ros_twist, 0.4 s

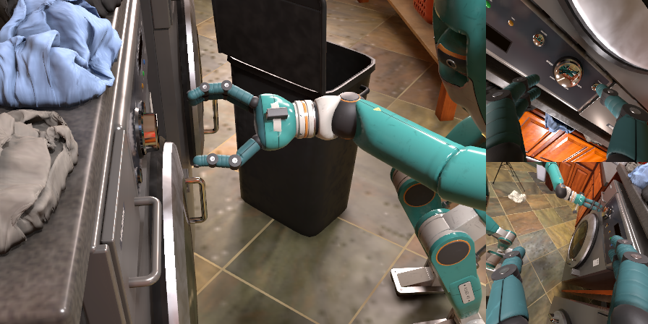R 499 -170 1037, 3 84 -55, 90 22 37, 126, tips 0 -75 146, 12 74 147, -12 74 147. L 662 271 884, 100 1 0, -1 80 -60, 87, tips 0 54 146, 12 -49 147, -12 -50 147. Camera 665 1019 1385, -7 -79 -61, -99 10 -2

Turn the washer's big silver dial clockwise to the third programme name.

right_twist: {linear: {x: 0.000, y: 0.000, z: 0.000}, angular: {x: 0.00, y: 0.00, z: 0.00}}
right_gripper: {position: 0.126}
right_thumb: {thumb_x: 0.000, thumb_y: 0.000, thumb_z: 0.000}
right_index: {index_x: 0.000, index_y: 0.000, index_z: 0.000}
right_middle: {middle_x: 0.000, middle_y: 0.000, middle_z: 0.000}
left_twist: {linear: {x: -0.115, y: 0.000, z: 0.001}, angular: {x: 0.00, y: 0.00, z: 0.00}}
left_gripper: {position: 0.096}
left_thumb: {thumb_x: 0.000, thumb_y: -0.003, thumb_z: 0.000}
left_index: {index_x: 0.000, index_y: 0.000, index_z: 0.000}
left_middle: {middle_x: 0.000, middle_y: 0.000, middle_z: 0.000}
